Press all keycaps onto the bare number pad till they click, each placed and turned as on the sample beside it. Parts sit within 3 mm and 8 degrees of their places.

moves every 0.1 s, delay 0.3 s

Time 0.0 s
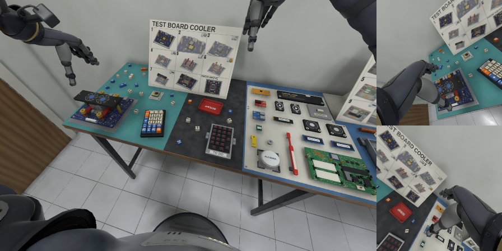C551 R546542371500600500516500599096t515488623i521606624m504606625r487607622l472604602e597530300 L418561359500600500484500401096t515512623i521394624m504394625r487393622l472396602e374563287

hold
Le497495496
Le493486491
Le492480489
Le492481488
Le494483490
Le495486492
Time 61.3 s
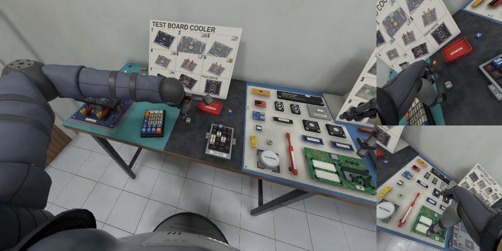C551 R606573306500600500533500594096t515488623i521606624m504606625r487607622l472604602e638547216 L499609357500600500477500403012t518472606i518434607m506457574r490460566l478461560e413547325

L503520500500501500500t500496500i500504500
L502515500t500495500
L501509500i501505500
L500504500i501505500
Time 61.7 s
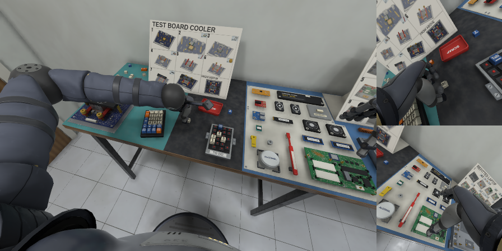C551 R606573306500600500533500594096t515488623i521606624m504606625r487607622l472604602e638547215 L500616356500600500475500403011t518472606i518435607m506457574r490460566l478461560e415551325

Lt500498500i501505500
Lt500502500i500501500
Lt500499498i500502498m500500498r500500498l501500498
L499500500t500498498m500500497r500500497
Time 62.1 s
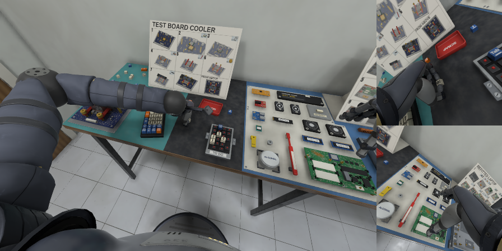C551 R606573306500600500533500594096t515488623i521606624m504606625r487607622l472604602e638547215 L501620356500600500475500403005t518468607i518439608m506457574r490460566l478461560e415553325

L499494500t500496498i500504498m500500497r500500497l501500497
L500486499500501500500m500500497r500500497
L502478498500509500500m500500497r500500497l501500497
L506474497500518500500m500500497r500500497
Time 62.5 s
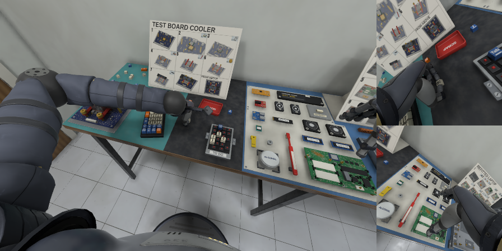C551 R606573306500600500533500594096t515488623i521606624m504606625r487607622l472604602e638547215 L500619356500600500475500403005t518468606i518440607m506457572r490460564l479461558e415553325

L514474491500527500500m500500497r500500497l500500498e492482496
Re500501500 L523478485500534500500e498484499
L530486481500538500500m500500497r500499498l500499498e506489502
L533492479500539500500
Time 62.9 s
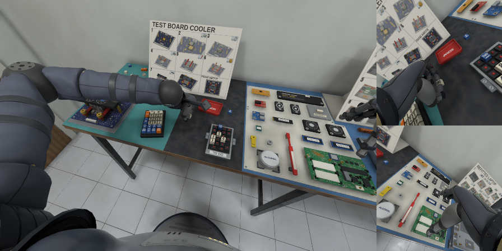C551 R606573306500600500533500594096t515488623i521606624m504606625r487607622l472604602e638547215 L503610355500600500458500409004t518467606i518440608m506457568r490460561l479461555e412548324

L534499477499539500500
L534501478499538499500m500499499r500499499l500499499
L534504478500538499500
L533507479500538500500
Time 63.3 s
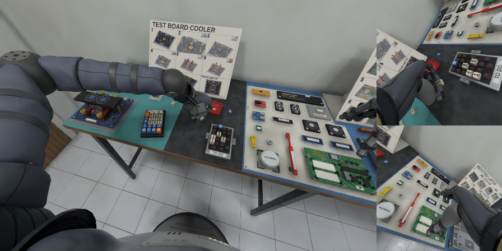C551 R606573306500600500533500594096t515488623i521606624m504606625r487607622l472604602e638547216 L515605347499600500416499446004t518467606i518440608m506456565r490459559l479460553e415543325

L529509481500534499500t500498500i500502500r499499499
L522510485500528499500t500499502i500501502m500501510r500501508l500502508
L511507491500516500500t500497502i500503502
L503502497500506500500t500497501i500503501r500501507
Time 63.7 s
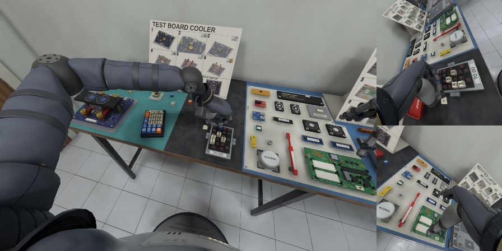C551 R606573306500600500533500594096t515488623i521606624m504606625r487607622l472604602e638547216 L530606337499600499400499499000t518465605i519444606m506456564r490459558l478459552e426547329

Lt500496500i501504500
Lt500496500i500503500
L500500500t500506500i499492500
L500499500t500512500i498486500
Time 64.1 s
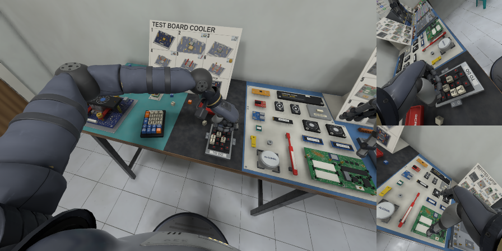C551 R606573306500600500533500594096t515488623i521606624m504606625r487607622l472604602e638547215 L534609334500600499402500519000t518462606i519447608m507457574r490460566l478461560e433552330

L500498500501500500500t500511500
Li499493500
L500499500
L500499500
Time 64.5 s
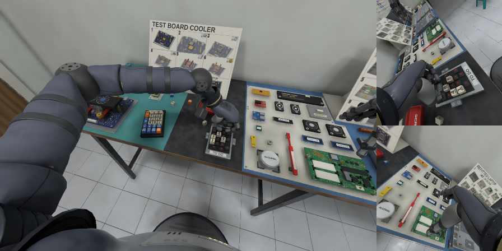C551 R606573306500600500533500594096t515488623i521606624m504606625r487607622l472604602e638547215 L534609334500600499402500519006t518469606i518438608m506457574r490460566l478461560e433552330

L500498500
hold
hold
hold
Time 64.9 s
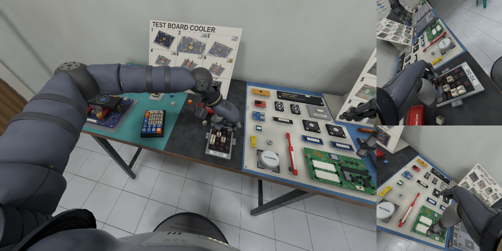C551 R606573306500600500533500594096t515488623i521606624m504606625r487607622l472604602e638547215 L534608334500600500402500519012t518472607i517434608m506457574r490460566l478461560e433552330

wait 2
L496497505500495499500
L492493512500489499500
L485492522500482500500
L480494530500475500500
L474497540500467500500e478483494
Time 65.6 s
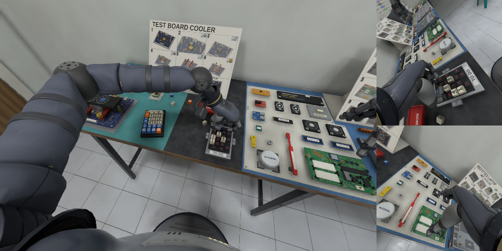C551 R606573306500600500533500594096t515488623i521606624m504606625r487607622l472604602e638547215 L533607336500600500401500514012t518472607i517434608m506457574r490460566l478461560e430551330

L470498546500462500500
L469498548500461500500
L469500549500460500500
L469501550500460500500
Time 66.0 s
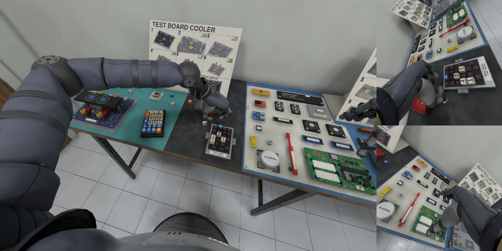C551 R606573306500600500533500594096t515488623i521606624m504606625r487607622l472604602e638547215 L526605348500600500402500480012t518472607i517434608m506457574r490460566l478461560e424546328

L469502548500461501500
L472506542501465501500e506498502
L478509535501470501500
L485510525500478500500
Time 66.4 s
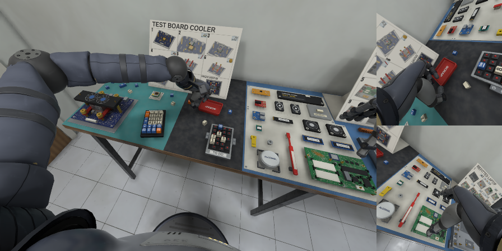C551 R606572306500600500533500594096t515488623i521606624m504606625r487607622l472604602e638547216 L512604369501600500430500429012t518472607i517434608m506457574r490460566l478461560e419543327

L490510515500485500500
L495506507
L499502502500498501500
L500500500
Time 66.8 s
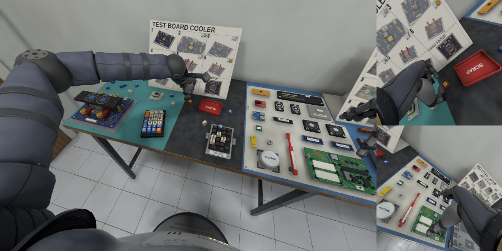C551 R606573306500600500533500594096t515488623i521606624m504606625r487607622l472604602e638547215 L503608384500600500467500406012t518472607i517434608m506457574r490460566l478461560e422544328

hold
hold
L502508499
L504516498
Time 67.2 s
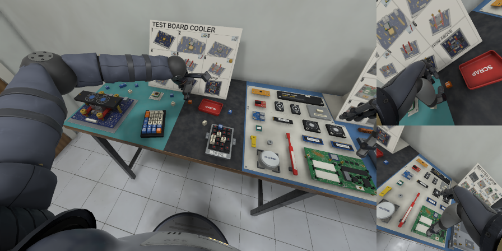C551 R606573306500600500533500594096t515488623i521606624m504606625r487607622l472604602e638547216 L501609386500600500473500404012t518472607i517434608m506457574r490460566l478461560e423545328

L505521498
L503520499t500496500i501505500
L501515500t500495500
L500509500501500499500i501505500
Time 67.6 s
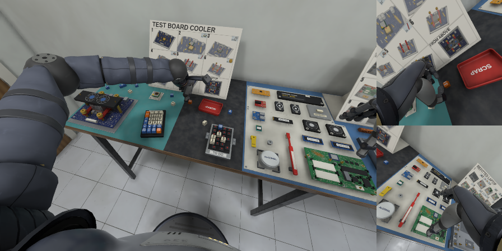C551 R606573306500600500533500594096t515488623i521606624m504606625r487607622l472604602e638547216 L502613386500600500473500404012t518472607i517434608m506457574r490460566l478461560e424547328

Li500505500
Lt500499500i500505500
L500500500t500502499i500501499
Lt500499498i500502498m500500498r500500498l501500498
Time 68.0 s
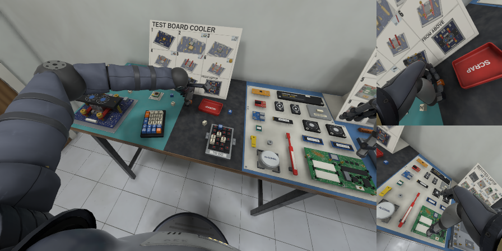C551 R606573306500600500533500594096t515488623i521606624m504606625r487607622l472604602e638547215 L503619386500600500473500404005t518468607i518438608m506457574r490460566l478461560e425550329

L500499500t500498498m500500497r500500497
L500493500t501496499i501504499m500500497r500500497l501499497
L500486500500501500500t500497499m500500497r500500497e499490499
L500481499500509500500t500497499i501505498m500500497r500500497l501500497e494486498
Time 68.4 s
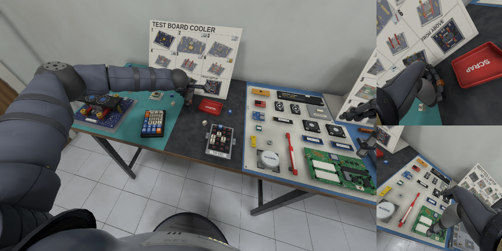C551 R606573306500600500533500594096t515488623i521606624m504606625r487607622l472604602e638547215 L503620385500600501473501404005t518469606i518441608m506457574r490460566l478461560e424551329

L501480497500519500500m500500497r500500497l500500498
L503480494500529500500m500500497r500500497l500500498
L506480490500536500500m500500497l500500498
L509484486500539500500
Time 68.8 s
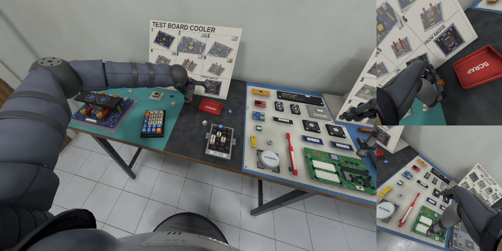C551 R606573306500600500533500594096t515488623i521606624m504606625r487607622l472604602e638547216 L503614385500600501468501405004t518468606i518440608m507456569r490460562l479460556e423547328

L512488483500540500500m500499498r500499499l500499498
L513493481500541500500
L513497480500541500500
L513499479500540500500r500499499e513515504
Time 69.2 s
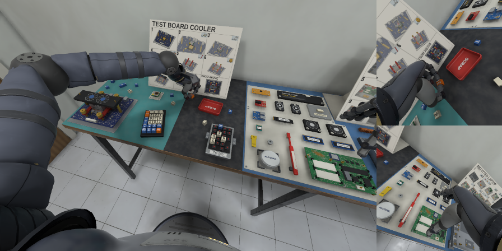C551 R606572306500600500533500594096t515488623i521606624m504606625r487607622l472604602e638547216 L506606381500600500427501432004t518468607i518440608m507456566r490460559l479460554e418545326

L513500479500540500500e519512505
L514499479500541500500
L514500479500541500500
L513501479500540500500
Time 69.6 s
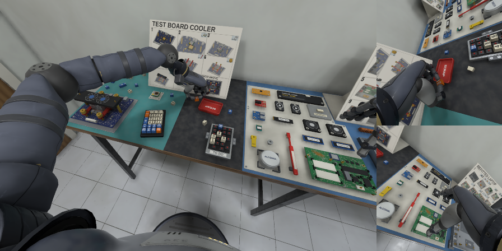C551 R606572306500600500533500594096t515488623i521606624m504606625r487607622l472604602e638547216 L511604373500600500401500484005t518468607i518440608m507455565r490459558l478459552e421551327

L513501479500540500500
L513501480500540500500e541499504
L513501480500540500500e543496502
L513502480500540501500
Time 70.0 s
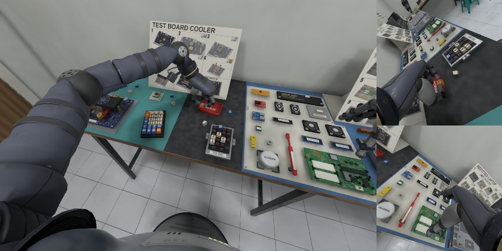C551 R606573306500600500533500594096t515488623i521606624m504606625r487607622l472604602e638547215 L517605364501600500410501543005t518468607i518440608m507455565r490458558l478459552e434557330

L514504479500540501500
L513506480500540500500
L512507481500539500500
L510508483500535500500e535498491
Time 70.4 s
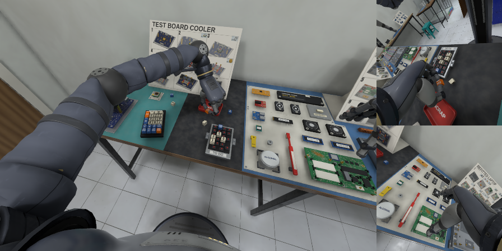C551 R606573306500600500533500594096t515488623i521606624m504606625r487607622l472604602e638547215 L522605355500600499450501586005t518468607i518440608m507455565r490458558l478459552e452556331

L508508486500529500500e528498492
L506506491501521500500e520499494
L504505494501514500500e513500496
L502503497500507500500
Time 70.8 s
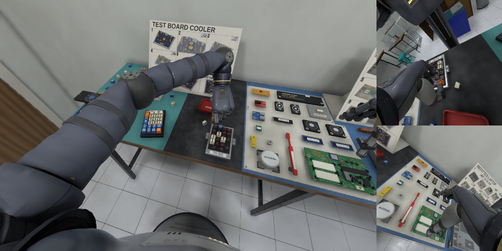C551 R606573306500600500533500594096t515488623i521606624m504606625r487607622l472604602e638547215 L528608346500600499504501600005t518468607i518440608m507455565r490458558l478459552e469556327

hold
hold
L499500500500500500500
hold
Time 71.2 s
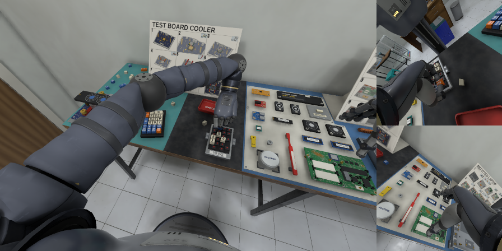C551 R606573306500600500533500594096t515488623i521606624m504606625r487607622l472604602e638547215 L530610344500600500527500596005t518468607i518440608m507455565r490458558l478459552e475556325

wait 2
L499502500
L499504499
L499505499
L499505500
L500504500
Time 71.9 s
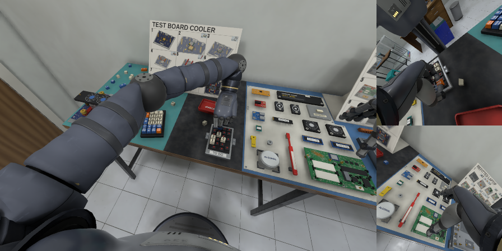C551 R606573306500600500533500594096t515488623i521606624m504606625r487607622l472604602e638547215 L529611344500600500527500596005t518468607i518440608m507455565r490458558l478459552e475557325

L500502500i501504498
Lt500499499i500501499
Lt500501500i500499500
Lt500503500i500498500
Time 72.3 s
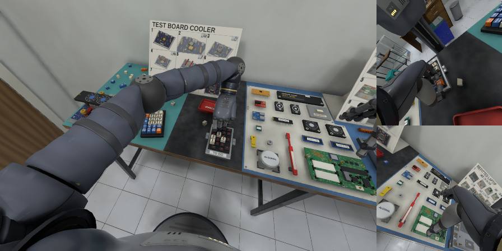C551 R606573306500600500533500594096t515488623i521606624m504606625r487607622l472604602e638547215 L529613343500600500527500596005t518468607i518440608m507455565r490458558l478459552e475558325

Li500498500
hold
Lt500503500i499495500m500501504r500500503l500500502
L500497500t499509500i498488499m500500506r500500504l500501503
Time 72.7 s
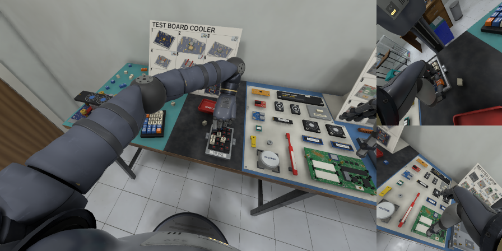C551 R606573306500600500533500594096t515488623i521606624m504606625r487607622l472604602e638547215 L529613343500600500527500596007t518469607i518439608m507455565r490458558l478459552e475558325

L501494502502500500500m500500506r500501503
L504492513509500498500m500500505r500500502l501502503
L508492522515500496500m500501504r500500502l501502503
L506495517511500497500
